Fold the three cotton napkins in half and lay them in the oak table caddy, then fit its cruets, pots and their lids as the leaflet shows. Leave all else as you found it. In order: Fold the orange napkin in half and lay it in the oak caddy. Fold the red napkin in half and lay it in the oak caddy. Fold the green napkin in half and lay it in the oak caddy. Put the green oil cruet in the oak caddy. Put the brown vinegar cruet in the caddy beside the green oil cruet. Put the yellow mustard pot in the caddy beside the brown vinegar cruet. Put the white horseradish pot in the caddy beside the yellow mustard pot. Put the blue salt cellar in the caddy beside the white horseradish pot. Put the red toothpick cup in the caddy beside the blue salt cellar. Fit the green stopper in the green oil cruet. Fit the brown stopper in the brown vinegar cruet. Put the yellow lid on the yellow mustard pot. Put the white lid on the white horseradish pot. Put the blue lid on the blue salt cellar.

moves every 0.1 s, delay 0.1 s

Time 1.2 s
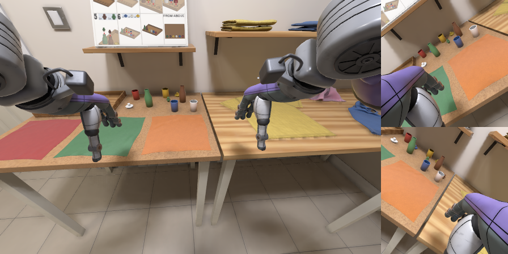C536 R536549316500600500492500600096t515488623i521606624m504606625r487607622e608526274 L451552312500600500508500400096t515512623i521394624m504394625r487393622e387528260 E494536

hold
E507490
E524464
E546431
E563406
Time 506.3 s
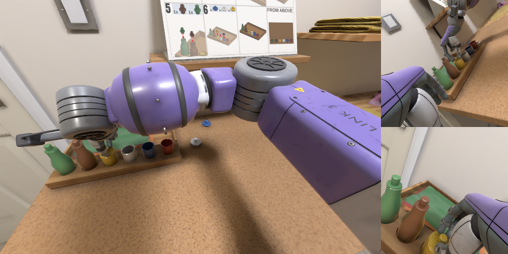C536 R436571319485599506456488589016t516533623i523564625m505564624r490543556e529521309 L386568265516594531457534417051t515486624i521420625m504420625r487419622e390531163 E483536

R500495500
R500488500t500498500i500501500m500501500r500499502
R503483501t500497501i500502501m500502501r500499505
R510485503501501497500t500496501i500503501m501502501r500499505
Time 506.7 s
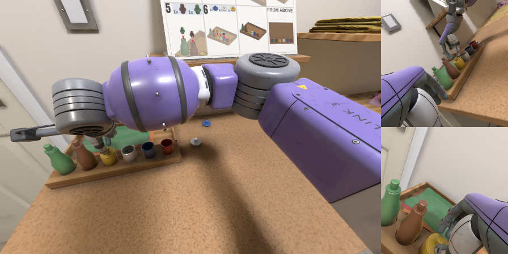C536 R437567318485599506456488589018t516531623i523564625m505565624r490543557e529520309 L386568265516594531457534417051t515486624i521420625m504420625r487419622e390531163 E483536

R518491506501503495500t500496501m501502501r500499505
R527496510501504493500r500499505
R533498512501505492500r500499505
R534499512500505494500r500499503
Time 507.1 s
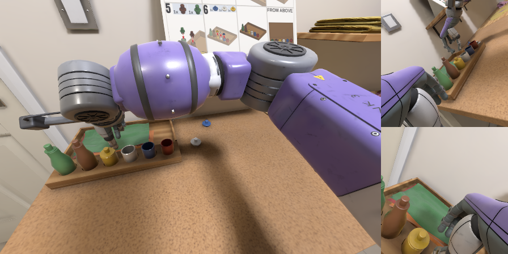C536 R446564322493599508459490591024t515527624i523567626m506567625r490541563e533516309 L386568265516594531457534417051t515486624i521420625m504420625r487419622e390531163 E483536

R532500512499505497500
R531501512499504499500e526496501
R531502512500503500500
R531502512500503500500
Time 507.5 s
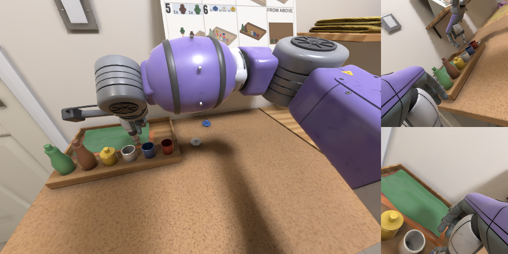C536 R460564327497600508465492593025t515527624i523567626m506567625r490540566e544515310 L386568265516594531457535417051t515486624i521420625m504420625r487419622e390531163 E483536

R531504513499503500500
R530504513499503499500
R530504513500503499500
R529504513500503500500
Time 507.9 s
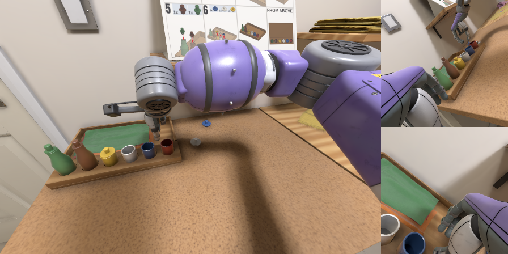C536 R473565333498600507469492595025t515527624i523567626m506567625r490540566e557516310 L386568265516594531457534417051t515486624i521420625m504420625r487419622e390531163 E483536

R529505513499503500500
R529506514499503500500
R529507514500503500500
R530508515500503499500
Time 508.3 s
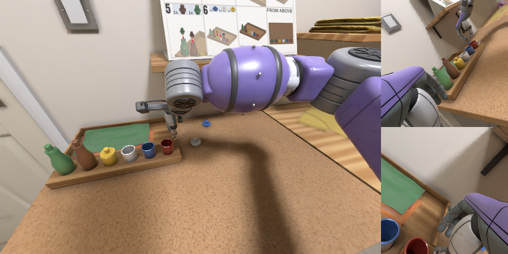C536 R485568339498600507473493596025t515527624i523567626m506567625r490540566e568518308 L386568265516594531457534417051t515486624i521420625m504420625r487419622e390531163 E483536

R530510516499503499500
R529513516499503500500
R527516515
R521519511500501500500
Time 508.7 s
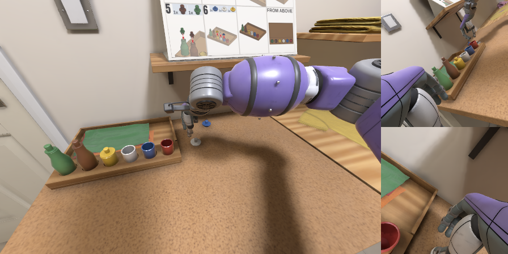C536 R498573345499600506477494597025t515527624i523567626m506567625r490540566e578522305 L386568265516594531457534417051t515486624i521420625m504420625r487419622e390531163 E483536

R514521507e510507496
R507521504
R503520502m500499500
R502515500
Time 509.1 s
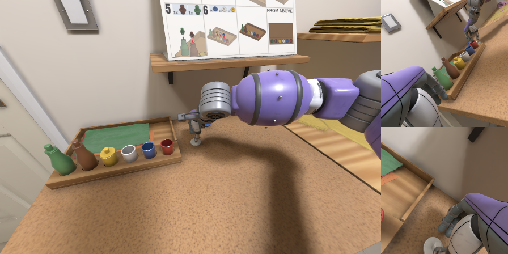C536 R503582348499600506477494597025t515527624i523567626m506567625r490540566e583525304 L386568265516594531457534417051t515486624i521420625m504420625r487419622e390531163 E483536

R501508500500501500500
R500504500
hold
hold
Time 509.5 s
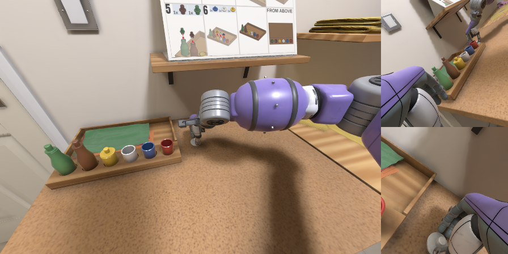C536 R504585349499600506478494597024t515527624i523567626m506566625r490540566e583528304 L386568265516594531457534417051t515486624i521420625m504420625r487419622e390531163 E483536

hold
R500500499t500501500i500499500m500499500
R500500498t500505499i500497499m500497499r500500499
Rt500502500i500497500m500497500r500500501
Rt500504500i500495500m500495500
Rm500496500r500500501
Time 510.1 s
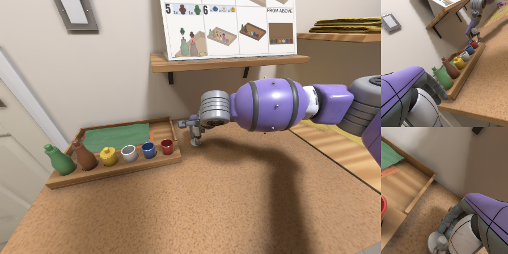C536 R504585348499600506478494597019t515530624i523564625m506564625r490540565e583528304 L386568265516594531457534417051t515486624i521420625m504420625r487419622e390531163 E483536

Rt500503500i500495500m500495500
Rt499503500i500495500m500495500
Rt499503500i500495500m500495500
Rt500503500i500494500m500495500
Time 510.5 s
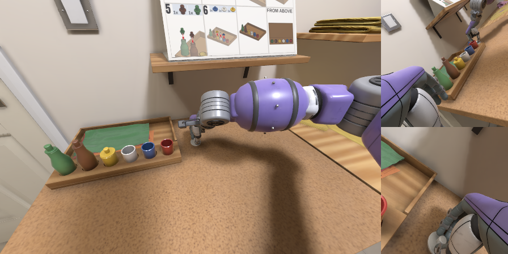C536 R504585348499600506478494597011t515533624i524559626m506558625r490540566e583528304 L386568265516594531457534417051t515486624i521420625m504420625r487419622e390531163 E483536

Rt500499500i500494500m500500499
Rt500503499i500498499m500498499
Rt501509498i499497498m500496498r500500498
Rt501511497r500500497
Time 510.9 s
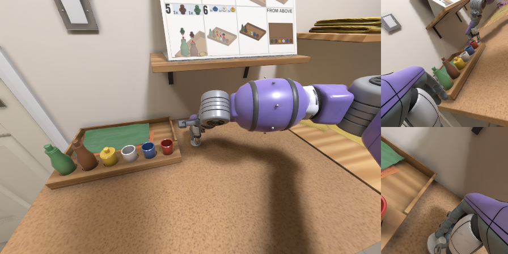C536 R504585348499600506478494597009t515532624i524555626m506556625r490540566e583528304 L386568265516594531457534417051t515486624i521420625m504420625r487419622e390531163 E483536

hold
Ri499496499m499495498r500500497
Rr500500497
hold
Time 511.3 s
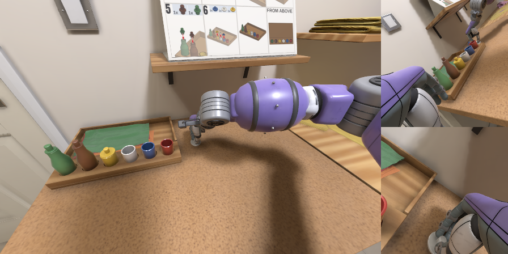C536 R504585348499600506478494597007t515535624i524556626m506556626r490540563e583528304 L386568265516594531457534417051t515486624i521420625m504420625r487419622e390531163 E483536

Ri499495498r500500497
hold
R500497500r500501497
R500493500
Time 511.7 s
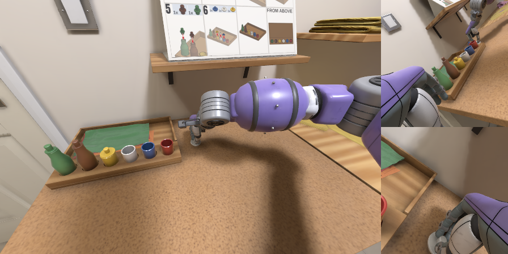C536 R504585348499600506478494597006t515534624i524555625m506556625r490540559e583528304 L386568265516594531457534417051t515486624i521420625m504420625r487419622e390531163 E483536

R500487500
R499481499499499500500r500501498
R494474496499498500500
R489469493500498500500
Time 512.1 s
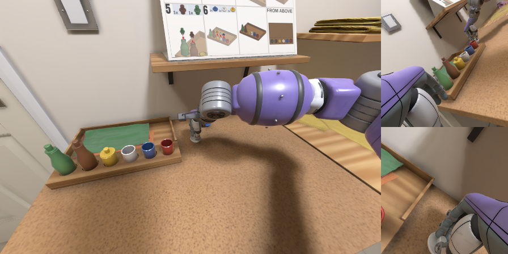C536 R503578348499600505477495597006t515534624i524555625m506556625r490542557e583525303 L386568265516594531457534417051t515486624i521420625m504420625r487419622e390531163 E483536

R484471489500497500500
R480477488500497500500
R475483486500497500500e481486506 Le500501500
R471488485500497500500
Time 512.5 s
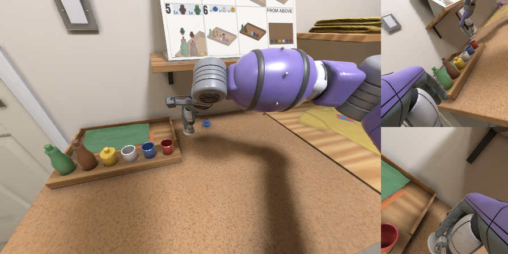C536 R496567343498600505473494596006t515534624i524555625m506556625r490542556e580520305 L386568265516594531457534417051t515486624i521420625m504420625r487419622e390531163 E483536

R468490484500497500500
R466494484
R466497485500497500500
R467499485500496500500
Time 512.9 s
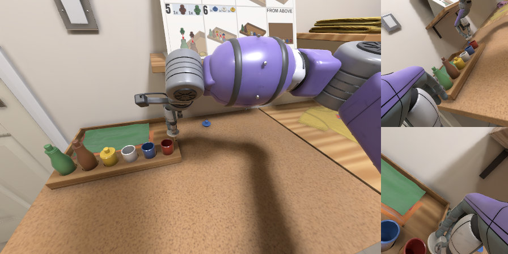C536 R482564336498600505470494595006t515534624i524555625m506556625r490542556e568516308 L386568265516594531457534417051t515486624i521420625m504420625r487419622e390531163 E483536

R467500485500497500500
R466500486500497501500
R465500486500496501500
R466500487500496500500e468494500
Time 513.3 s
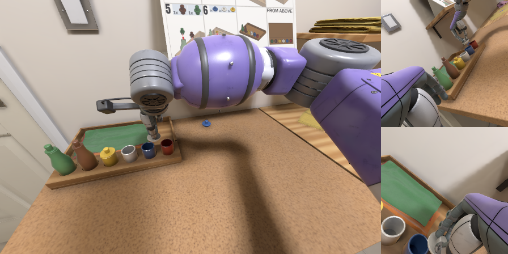C536 R468564330498600505465494593006t515534624i524555625m506556625r490542556e555515310 L386568265516594531457534417051t515486624i521420625m504420625r487419622e390531163 E483536

R468501488500497500500e468495499
R470501488500497500500
R476504491
R482508494
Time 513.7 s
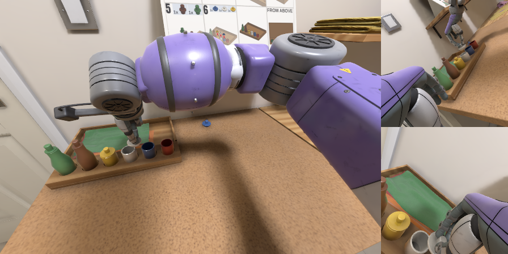C536 R454564324498600505461495592006t515534624i524555625m506556625r490542556e542514310 L386568265516594531457534417051t515486624i521420625m504420625r487419622e390531163 E483536

R488508497500499501500
R493506498
hold
R500501500t499508498r499501500
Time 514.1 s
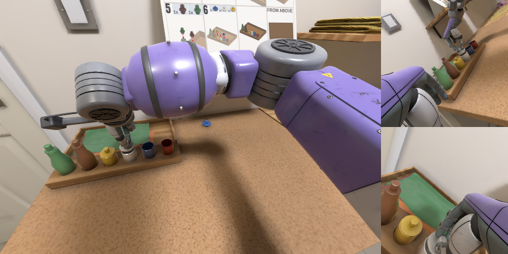C536 R450567323497600505460495591006t515534624i524555625m506556625r490542556e537515309 L386568265516594531457534417051t515486624i521420625m504420625r487419622e390531163 E483536

hold
hold
hold
R500501500499500500500
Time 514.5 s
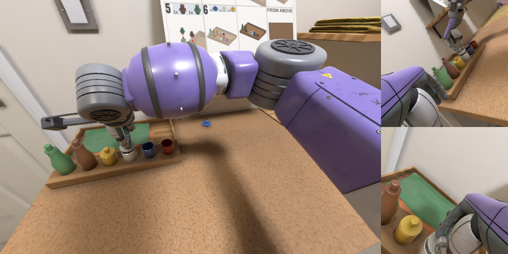C536 R450567323497600505460495591006t514534624i524555625m506556625r489543556e537516309 L386568265516594531457534417051t515486624i521420625m504420625r487419622e390531163 E483536

R500502501498500500500
R500502501497500500500
R500502501497500500500
R500501500498500500500
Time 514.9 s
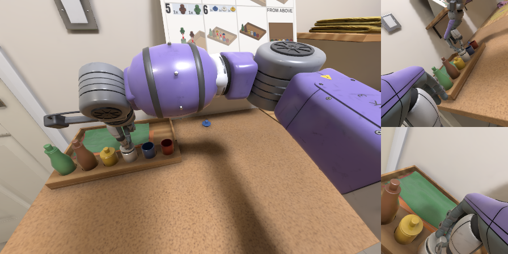C536 R450568323497600502460497591006t514534624i524555625m506556626r489543556e537516309 L386568265516594531457534417051t515486624i521420625m504420625r487419622e390531163 E483536

hold
hold
Rt501509498
hold
R500501499
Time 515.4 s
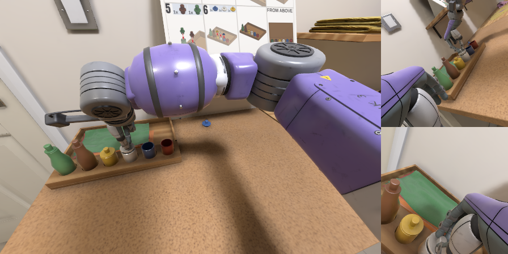C536 R450568323497600500460499592006t514534624i524555625m506556626r489543556e537516310 L386568265516594531457534417051t515486624i521420625m504420625r487419622e390531163 E483536

hold
R500502499
R499503500
R499503500
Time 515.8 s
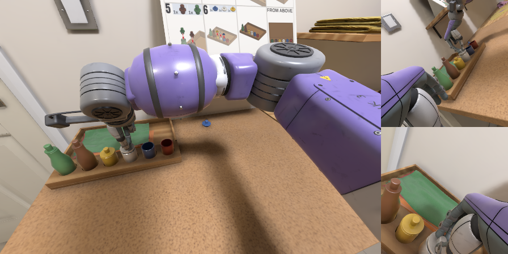C536 R450568323497600500460499592006t515534625i524555625m506556626r489543556e537517310 L386568265516594531457534417051t515486624i521420625m504420625r487419622e390531163 E483536

R500503500
R501503500
R500503500
hold
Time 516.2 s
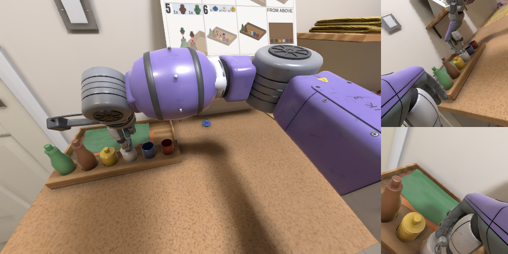C536 R450570323497600500460499592006t515534625i524555625m506556626r489543556e537517310 L386568265516594531457534417051t515486624i521420625m504420625r487419622e390531163 E483536

R500501500
hold
hold
hold
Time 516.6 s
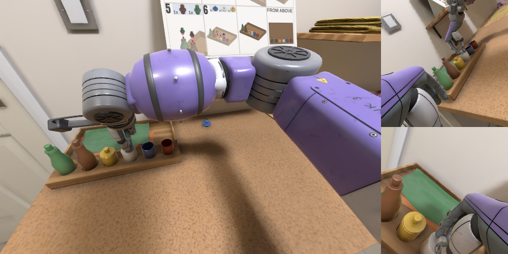C536 R450570323497600500460498592006t515534625i524555625m506556625r489543556e537518310 L386568265516594531457534417051t515486624i521420625m504420625r487419622e390531163 E483536

R500501500
hold
R500503500
R500505500
Rt501510497
R500505500t501511496m500495498
Rt501513495i498495498m500494497
Ri498494498
hold
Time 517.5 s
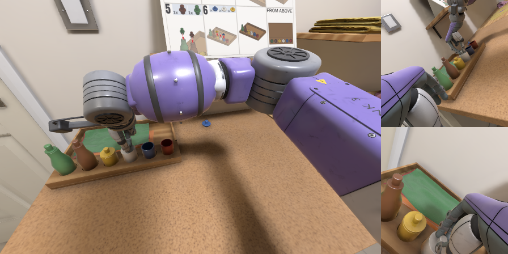C536 R450571323497600500460498592005t515535624i523555625m506555625r489543556e537518310 L386568265516594531457534417051t515486624i521420625m504420625r487419622e390531163 E483536

hold
R500502500
R500500500t501510497i499496498m500495498
Rt500503499i500499499m500498499
R500500500t500499500i500501500m500501500
Rt500499500i500501500m500501500
Rt500498500i500502500m500502500
Rt500498500i500502500m500502500
Rt500494500i500508500m500508500r500499501
Rt500491500i500510500m500510500r500499505
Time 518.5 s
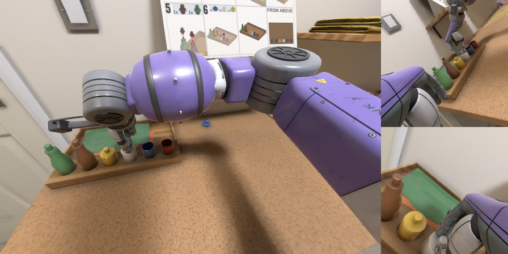C536 R450571323497600500460499592011t515532624i524557625m506558625r489543556e537518310 L386568265516594531457534417051t515486624i521420625m504420625r487419622e390531163 E483536

Rt500493500m500508500r501497507
Rt500497500r501498507
Rt500501500r500499505
Rr500500503
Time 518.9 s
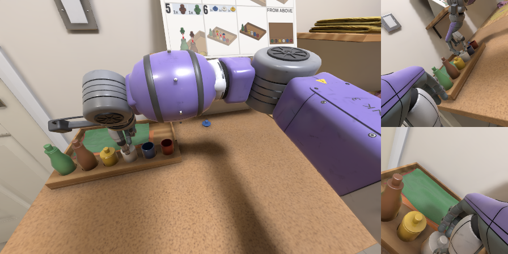C536 R450571323497600500460499592028t515525624i524567625m506567625r490540563e537518310 L386568265516594531457534417051t515486624i521420625m504420625r487419622e390531163 E483536

hold
hold
R500497500
R501494500
R502488501
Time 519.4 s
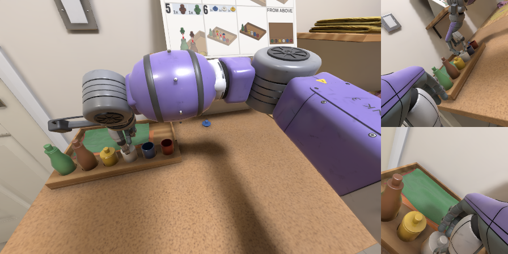C536 R450570323497600500460499592027t515526624i524567625m506568625r490540566e537518310 L386568265516594531457534417051t515486624i521420625m504420625r487419622e390531163 E483536

R503484501
R509488503501501500500
R516496505502502500500
R524500508504503501500
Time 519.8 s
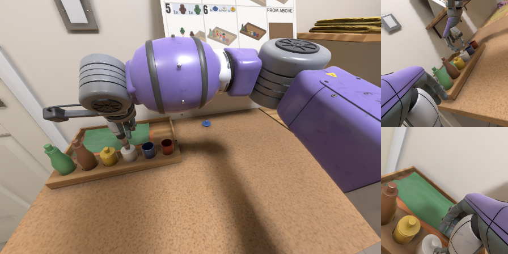C536 R452565323497600501460498592027t515526624i524567625m506568625r490540566e539515310 L386568265516594531457534417051t515486624i521420625m504420625r487419622e390531163 E483536

R530500511506504501500
R534501512506505501500
R535501513506505501500
R534502513506505501500
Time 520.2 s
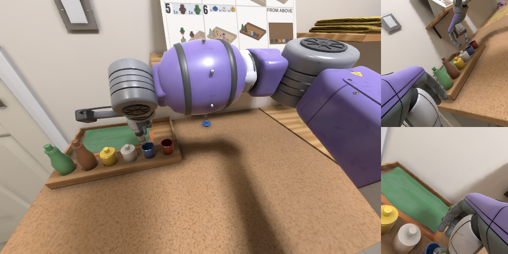C536 R464565328496600509466490593027t515526624i524567625m506568625r490540566e550515310 L386568265516594531457534417051t515486624i521420625m504420625r487419622e390531163 E483536

R530502513506504501500
R529504513505504501500
R528506513505504501500
R527507514505504501500
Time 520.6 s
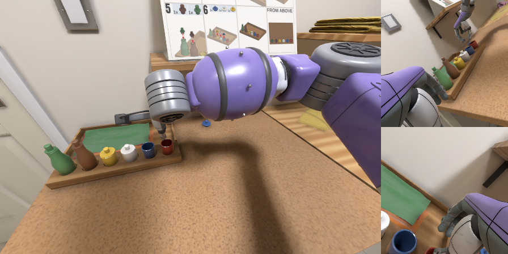C536 R477566334494598518472481594027t515526624i524567625m506568625r490540566e563517309 L386568265516594531457534417051t515486624i521420625m504420625r487419622e390531163 E483536

R527508515505503501500e524504494
R527509516504503501500
R526509517504503501500
R525509518503503500500
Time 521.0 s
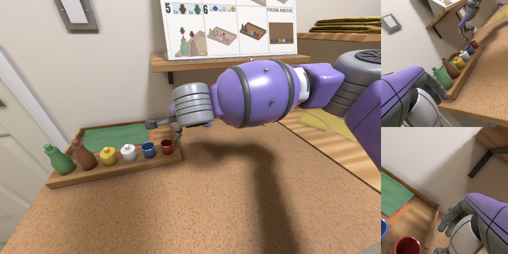C536 R489569341494597525477474594027t515526624i524567625m506568625r490540566e573519307 L386568265516594531457534417051t515486624i521420625m504420625r487419622e390531163 E483536

R523509518502502500500
R522509519501502500500
R522508520501502500500
R521507522500502500500
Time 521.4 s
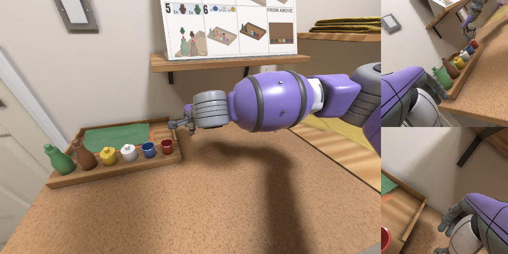C536 R499573349494596528481471594027t515526624i524567625m506568625r490540566e581523304 L386568265516594531457534417051t515486624i521420625m504420625r487419622e390531163 E483536

R520508523500502500500
R519508525
R518507526500501500500
R517507527
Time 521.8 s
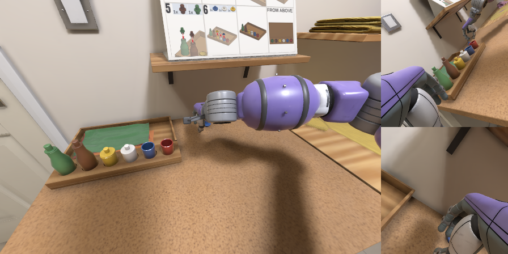C536 R507576359495596528483471594027t515526624i524567625m506568625r490540566e587525302 L386568265516594531457534417051t515486624i521420625m504420625r487419622e390531163 E483536

R515507528e502501499
R514506530500501500500e498498501
R513504531499501500500e495500503
R510504528498500500500
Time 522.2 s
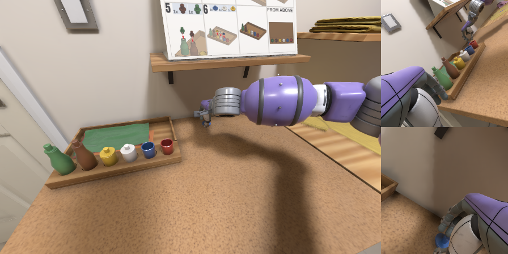C536 R514579371495596528484472595027t515526624i524567625m506568625r490540566e587526301 L386567265516594531457534417051t515486624i521420625m504420625r487419622e390531163 E483536

R506505520497500500500t500501500i500499500m500499500
R503505512495500499500t501503500m500498500
R501507506493500499500t500501500
R500507502493500499500t500502500
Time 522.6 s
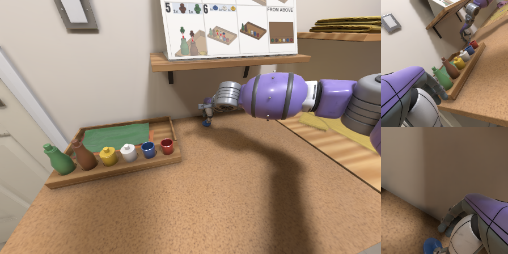C536 R517581380496597522484477596025t515527624i524567625m506567625r490540566e584526303 L386567265516594531457534417051t515486624i521420625m504420625r487419622e390531162 E483536

R500506501493500499500t500506499i500497500m500497499r500500498
R500504501495500499500t500501500i500500501m500499500r500500501
R500502501497500499500t501504499i500498499m500498499r500500499
Rt500497501i500501500m500502501r500500501
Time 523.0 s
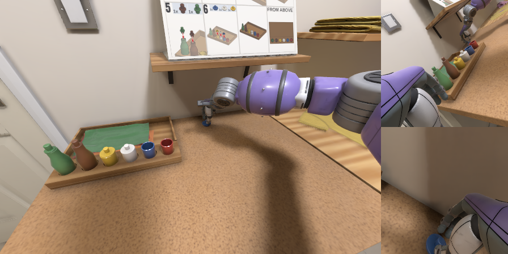C536 R517584381498599513483487598019t515531624i524565625m506564625r490540565e581526305 L386567265516594531457534417051t515486624i521420625m504420625r487419622e390531163 E483536

R500500500r500500501
hold
hold
R500501500t500502500i500498500m500497500
R499502499t500504499m500498499r500500499
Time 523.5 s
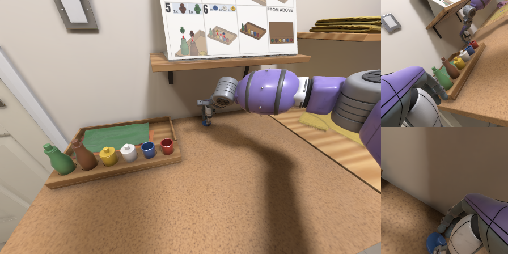C536 R517584381498599512483488598023t515528624i524566625m506566626r490540566e581526305 L386567265516594531457534417051t515486624i521420625m504420625r487419622e390531163 E483536

Rt500503500m500498500r500500499
Rt500504500i500495500m500495500r500500499
Rr500500501
Rt500504500i500495500m500495500r500500501
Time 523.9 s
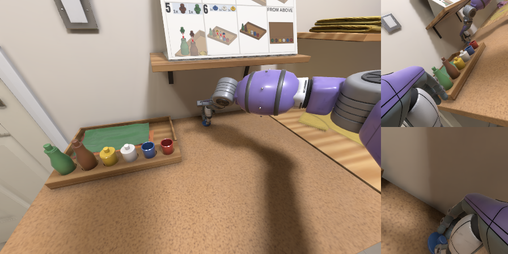C536 R517584381498599512483488598016t515532624i524563625m506563625r490540565e581526305 L386567265516594531457534417051t515486624i521420625m504420625r487419622e390531163 E483536

Rt500504500i500495500m500495500
Rt500504500i500495500m500495500
Rt500499500i500494500m500499500
Rt500504498i499498499m500498498
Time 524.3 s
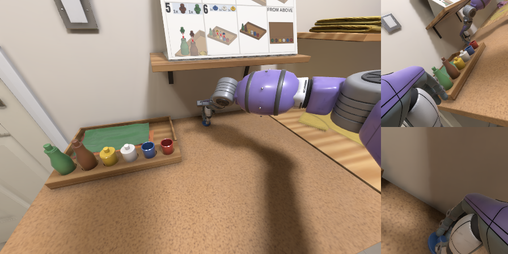C536 R517584381498599512483488598008t515534625i524558626m506558626r490540566e581526305 L386567265516594531457534417051t515486624i521420625m504420625r487419622e390531163 E483536

Rt501509497i499497498m500496497r500500498
Rt501513496i499497498m500495497r500500497
Rt501510497m500496498
Rr500500497
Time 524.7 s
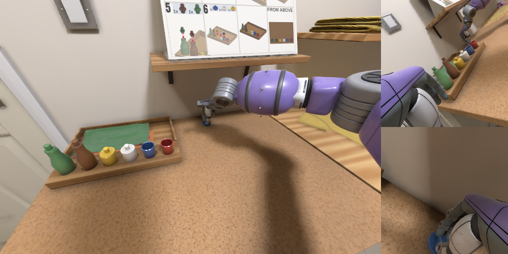C536 R517585380498599512483488598007t515536624i524557625m506557625r490540565e581526305 L386567265516594531457534417051t515486624i521420625m504420625r487419622e390531163 E483536

Rm500495498r500500497
hold
Rr500500497
Ri499495498
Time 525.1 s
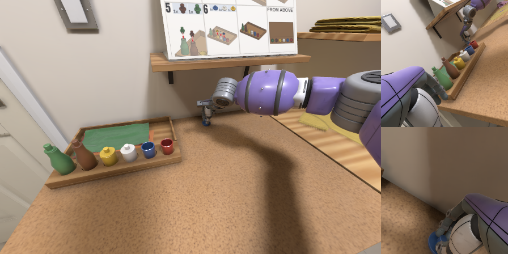C536 R517585381498599512483488598006t515536624i524557625m506558625r490540560e581526305 L386567265516594531457534417051t515486624i521420625m504420625r487419622e390531163 E483536

Rt501509497r500501497
R500498500502500501500
R500496499503500501500t501510497r500501498
R501494496505500501500i498495498r500501498
R500491491507500501500m500494498
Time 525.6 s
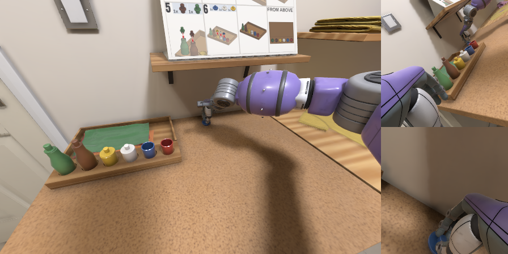C536 R517584380497599515483485597006t515536624i524557625m506557625r490541557e582526304 L386567265516594531457534417051t515486624i521420625m504420625r487419622e390531163 E483536

R496490482507500502500t501511497r500501499
R491490473507499502500
R487490467506499501500r500501500
R485490466503499500500t501512496i499494498m499494497e506494496
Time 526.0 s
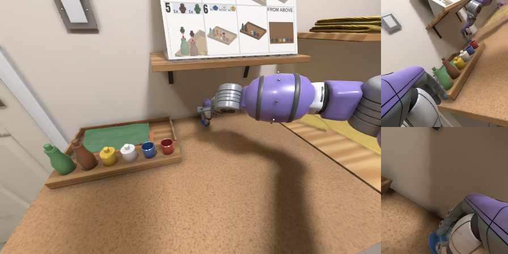C536 R515579372495597525483474595006t515536624i524557625m507557625r490542556e587526302 L386567265516594531457534417051t515486624i521420625m504420625r487419622e390531163 E483536

R485490468500498500500e499490499
R484489470499498499500e499490500
R483488471498498499500
R482487473497497499500
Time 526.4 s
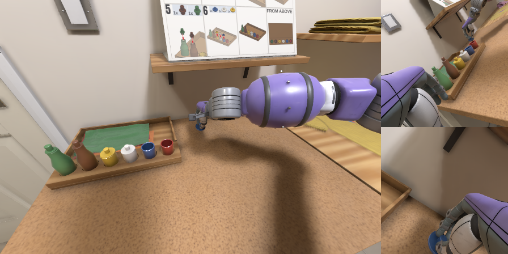C536 R508575358494596526481473594006t515536624i524557625m506557625r490543556e588524301 L386568265516594531457534417051t515486624i521420625m504420625r487419622e390531163 E483536

R481486474496497499500
R480488475496497499500
R478489477495497500500
R476489480495496500500
